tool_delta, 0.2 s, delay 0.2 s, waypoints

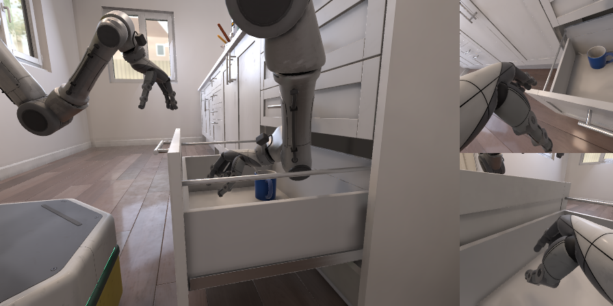R -42 195 581, -59 79 -16, -57 -26 78, 24, tips 14 22 134, 17 78 136, 7 47 80, -11 43 71. L -229 -31 733, 0 100 0, -54 0 -84, 104, tips 9 10 133, 25 -112 135, 7 -113 135, -11 -113 131. Camera 308, 0 18 98, 100 2 0

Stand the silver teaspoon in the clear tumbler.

R513461508527497478500t500500500i500501500m500500500r500500500 L500500500500500500500
